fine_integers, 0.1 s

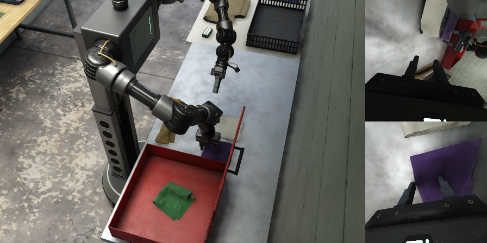R 488 -120 16, 5 0 -100, 100 4 5, 57. L 424 177 118, 3 -75 -66, 2 -66 75, 37. Base. Camera 798 -1168 1545, -25 59 -77, 93 36 -3
48833,-11981,1627,21549,22330,578,5658,42363,17652,11795,22968,411,180,3709,0,0,0

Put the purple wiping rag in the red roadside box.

49062,-11976,1512,21528,22306,701,5058,42362,17664,11791,22967,410,181,3709,14,0,2
